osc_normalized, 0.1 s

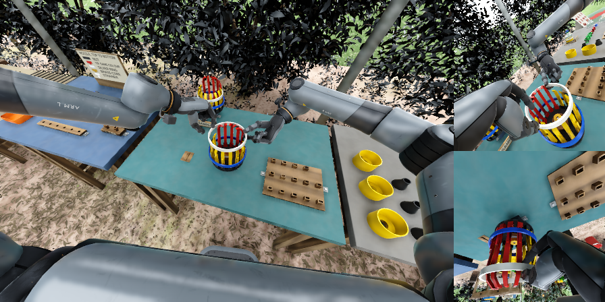R 537 -24 197, -28 96 1, -43 -12 -90, 1, tips 16 32 123, 24 54 125, 6 44 64, -13 42 56. L 503 122 254, 5 -20 -98, -73 66 -18, 12, tips 17 -26 124, 25 -66 125, 6 -44 74, -13 -40 67. Base. Camera 125 8 622, 60 7 -79, 11 -99 0

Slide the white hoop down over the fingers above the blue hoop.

[-0.003, 0.000, -0.052, 0.000, 0.000, 0.000, 1.00, 0.000, 0.000, 0.000, 0.000, 0.000, 0.000, 0.000, 0.000, 0.000, 0.000, 0.000, 0.000, 0.000, 0.000, 0.000, 0.000, 0.000, 0.000, 0.75, 0.000, 0.000, 0.000, 0.000, 0.000, 0.000, 0.000, 0.000, 0.000, 0.000, 0.000, 0.000, 0.000, 0.000, 0.000]
